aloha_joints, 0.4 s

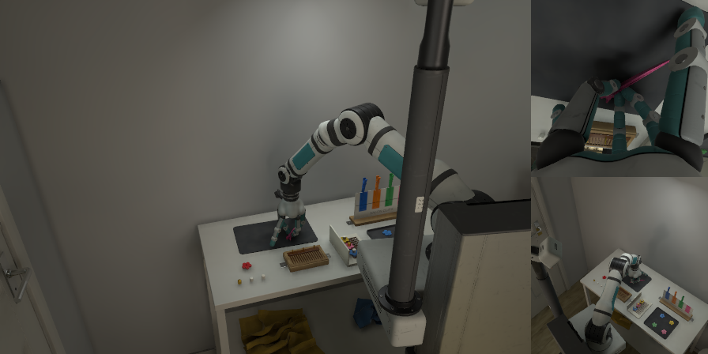R joints -32 60 76 0 44 151, 599 336 820, 0 0 -100, -49 -87 0, 7, tips 0 -11 147, 103 -34 138, 7 9 147, -7 10 147, -103 -34 138. Torso joints 727. Base. Camera -689 489 1733, 89 -4 -46, -7 -100 -4
[-0.557, 1.045, 1.332, -0.003, 0.762, 2.644, 0.04, 0.000, -0.011, 0.147, 0.103, -0.034, 0.138, 0.007, 0.009, 0.147, -0.007, 0.010, 0.147, -0.103, -0.034, 0.138, 0.727, 0.000, 0.000, 0.000]

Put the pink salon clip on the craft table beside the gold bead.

[-0.595, 0.958, 1.399, -0.004, 0.784, 2.639, 0.00, 0.000, -0.006, 0.144, 0.096, -0.031, 0.142, 0.003, 0.004, 0.144, -0.003, 0.004, 0.144, -0.096, -0.031, 0.142, 0.727, 0.000, 0.000, 0.000]
